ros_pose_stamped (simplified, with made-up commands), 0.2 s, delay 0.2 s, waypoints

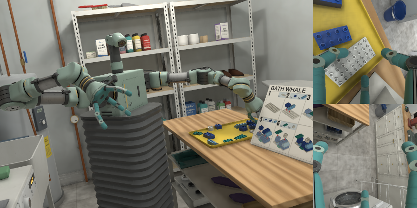R 338 -432 306, 78 1 -62, 29 -90 34, 142, tips 0 -82 147, 71 41 147, -71 41 147. L 709 290 62, 36 36 -86, 61 61 51, 70, tips 0 43 147, 38 -22 146, -37 -22 146. Base. Camera 943 -1197 501, -50 85 -19, 87 48 -13
right_pose: {position: {x: 0.3382, y: -0.4318, z: 0.3062}, orientation: {x: 0.877, y: 0.208, z: 0.423, w: 0.094}}
right_gripper: {position: 0.1421}
right_thumb: {thumb_x: 0.0000, thumb_y: -0.0818, thumb_z: 0.1467}
right_index: {index_x: 0.0707, index_y: 0.0408, index_z: 0.1467}
right_middle: {middle_x: -0.0707, middle_y: 0.0408, middle_z: 0.1467}
left_pose: {position: {x: 0.7090, y: 0.2898, z: 0.0623}, orientation: {x: 0.371, y: 0.890, z: 0.245, w: 0.102}}
left_gripper: {position: 0.0703}
left_thumb: {thumb_x: 0.0000, thumb_y: 0.0430, thumb_z: 0.1465}
left_index: {index_x: 0.0375, index_y: -0.0216, index_z: 0.1462}
left_middle: {middle_x: -0.0375, middle_y: -0.0215, middle_z: 0.1464}
base: {forward: 0.0000, left: 0.0000, turn_left: 0.000}

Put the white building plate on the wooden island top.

right_pose: {position: {x: 0.3378, y: -0.4325, z: 0.3068}, orientation: {x: 0.877, y: 0.208, z: 0.423, w: 0.095}}
left_pose: {position: {x: 0.7124, y: 0.2917, z: 0.0363}, orientation: {x: 0.371, y: 0.890, z: 0.247, w: 0.100}}
left_gripper: {position: 0.0705}
left_thumb: {thumb_x: 0.0000, thumb_y: 0.0432, thumb_z: 0.1466}
left_index: {index_x: 0.0377, index_y: -0.0215, index_z: 0.1461}
left_middle: {middle_x: -0.0377, middle_y: -0.0215, middle_z: 0.1469}
base: {forward: -0.0007, left: 0.0005, turn_left: -0.001}
